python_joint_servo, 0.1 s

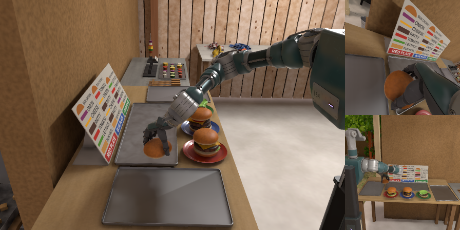R joints 63 43 -86 102 30 -86 102, 563 -176 93, 1 -1 -100, 80 -60 1, 87, tips 15 -3 126, 21 98 126, 4 100 125, -12 97 121, -28 97 106. Torso joints 831. Base. Camera 505 677 639, 0 -90 -43, -100 -1 2
arm.servo_j([1.095, 0.754, -1.503, 1.779, 0.517, -1.505, 1.777])
arm.gripper.move(0.087)
arm.move_thumb(0.015, -0.003, 0.126)
arm.move_index(0.021, 0.098, 0.126)
arm.move_middle(0.004, 0.100, 0.125)
arm.move_ring(-0.012, 0.097, 0.121)
arm.move_little(-0.028, 0.097, 0.106)
torso.move(0.831)
base.move(0.000, 0.000, 0.000)

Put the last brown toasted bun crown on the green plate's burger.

arm.servo_j([1.101, 0.914, -1.503, 1.874, 0.537, -1.452, 1.744])
arm.gripper.move(0.085)
arm.move_thumb(0.015, -0.001, 0.126)
arm.move_index(0.021, 0.097, 0.126)
arm.move_ring(-0.012, 0.096, 0.121)
arm.move_little(-0.028, 0.096, 0.107)
torso.move(0.830)
